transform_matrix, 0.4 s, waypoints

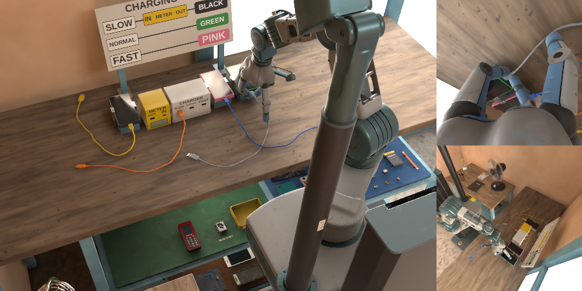R 577 -35 53, 21 0 -98, 3 100 0, 5, tips 0 -12 156, 97 0 156, 0 13 158, -97 0 156. Base. Camera -489 534 1123, 62 -26 -74, -38 -92 0
matrix: -0.977 0.027 0.210 0.577 0.027 1.000 -0.003 -0.035 -0.210 0.003 -0.978 0.053; gripper: 0.005; thumb: 0.000 -0.012 0.156; index: 0.097 0.000 0.156; middle: 0.000 0.013 0.158; ring: -0.097 0.000 0.156
base: 0.000 0.000 0.000

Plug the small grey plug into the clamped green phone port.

matrix: -0.973 0.034 0.227 0.590 0.036 0.999 0.002 -0.037 -0.227 0.010 -0.974 0.054; gripper: 0.000; thumb: 0.000 0.011 0.141; middle: 0.000 -0.024 0.130
